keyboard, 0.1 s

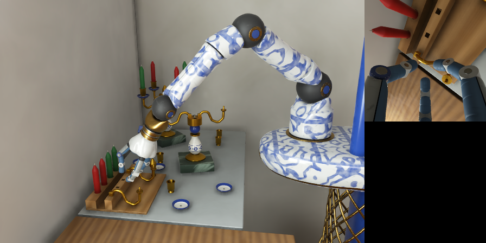R -184 476 965, -49 87 9, 83 50 -24, 31, tips 0 -23 147, 21 12 147, -20 11 147. Base. Camera 1395, -1 30 95, 100 3 0

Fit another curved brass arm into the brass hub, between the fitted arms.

> a4 f5 s4 i1 q1 x1
